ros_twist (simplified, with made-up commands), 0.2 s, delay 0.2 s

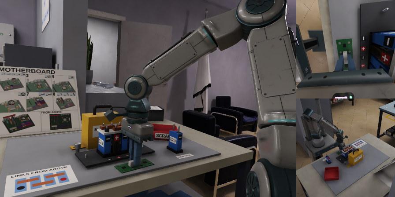R 434 98 28, 0 0 -100, 100 9 0, 12. Base. Camera -85 383 289, 85 -52 -12, -52 -85 6

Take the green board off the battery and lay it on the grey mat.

twist: {linear: {x: 0.000, y: 0.000, z: 0.000}, angular: {x: 0.00, y: 0.00, z: 0.00}}
gripper: {position: 0.026}
cmd_vel: {linear: {x: 0.000, y: 0.000}, angular: {z: 0.00}}
